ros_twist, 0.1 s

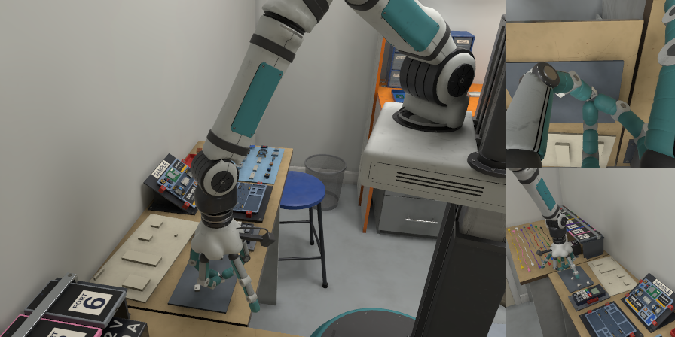R 393 387 49, 0 0 -100, 68 73 0, 9, tips 0 -12 133, 101 -33 139, 7 10 134, -7 10 133, -102 -33 138. Base. Camera 86 924 637, 35 -81 -47, -92 -40 0

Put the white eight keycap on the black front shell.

twist: {linear: {x: 0.029, y: -0.131, z: -0.001}, angular: {x: 0.01, y: 0.01, z: 1.72}}
gripper: {position: 0.000}
thumb: {thumb_x: 0.000, thumb_y: 0.000, thumb_z: 0.000}
index: {index_x: 0.000, index_y: 0.000, index_z: 0.000}
middle: {middle_x: 0.000, middle_y: 0.000, middle_z: 0.000}
ring: {ring_x: 0.000, ring_y: 0.000, ring_z: 0.000}
little: {little_x: 0.000, little_y: 0.000, little_z: 0.000}
cmd_vel: {linear: {x: 0.000, y: 0.000}, angular: {z: 0.00}}
